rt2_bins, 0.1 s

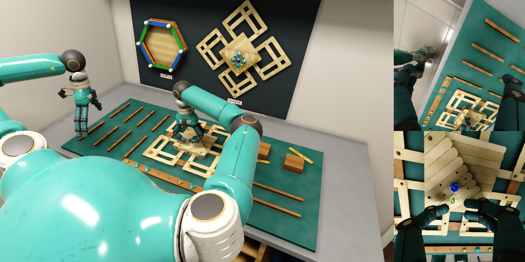R 560 6 865, 4 -11 -99, 14 -98 12, 25, tips 0 -27 136, 12 15 131, -12 15 131. L 392 338 982, 1 0 -100, 94 33 1, 126, tips 0 88 138, 12 -86 139, -12 -87 139. Base. Camera -163 -289 1507, 75 28 -60, 36 -93 2

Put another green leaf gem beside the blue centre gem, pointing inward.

0 119 122 129 129 128 159 221 128 130 127 128 128 128 128 128 128 128 128 128 128 128 128 0 128 128 128 128 128 128 128 128 128 128 128 128
